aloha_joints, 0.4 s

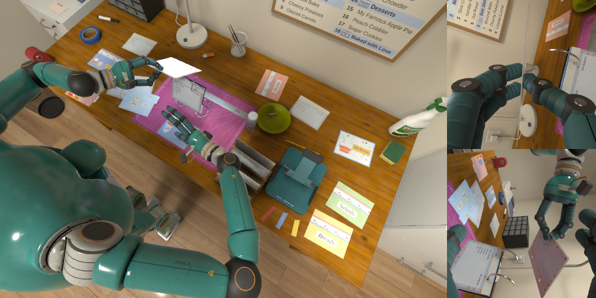R joints 42 80 -49 114 -5 41 80, 391 -131 297, 10 99 -9, 8 8 99, 119, tips 0 -69 146, 12 67 147, -12 67 147. L joints 61 44 -46 130 15 -73 81, 517 20 344, 86 -42 -31, -42 -20 -89, 0, tips 0 8 145, 12 -5 146, -12 -5 146. Torso joints 484. Base. Camera 212 -457 948, 28 20 -94, 54 -84 -1
[1.056, 0.759, -0.809, 2.262, 0.263, -1.266, 1.416, 0.00, 0.000, 0.008, 0.145, 0.012, -0.005, 0.146, -0.012, -0.005, 0.146, 0.725, 1.404, -0.858, 1.994, -0.087, 0.718, 1.396, 0.94, 0.000, -0.069, 0.146, 0.012, 0.067, 0.147, -0.012, 0.067, 0.147, 0.484, 0.000, 0.000, 0.000]

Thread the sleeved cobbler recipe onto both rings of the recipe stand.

[1.307, 0.780, -0.723, 1.872, 0.958, -1.297, 1.129, 0.00, 0.000, -0.006, 0.138, 0.012, 0.006, 0.141, -0.012, 0.006, 0.141, 0.611, 1.459, -0.794, 2.151, -0.021, 0.446, 1.349, 0.95, 0.000, -0.069, 0.146, 0.012, 0.068, 0.146, -0.012, 0.068, 0.146, 0.484, 0.000, 0.000, 0.000]
